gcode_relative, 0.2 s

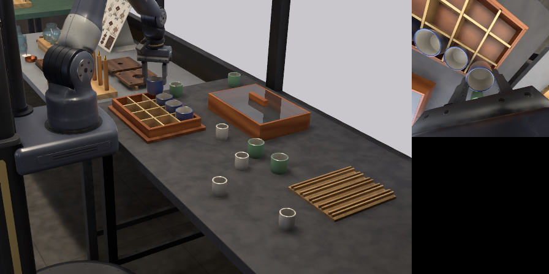R 426 210 100, 0 0 -100, -75 66 0, 56. Base. Camera -392 -1458 790, 47 76 -44, 86 -52 3

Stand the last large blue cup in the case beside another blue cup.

G91 G1 X1.8 Y0.2 Z-10.3 A0.0 B0.0 C0.0 S46.0
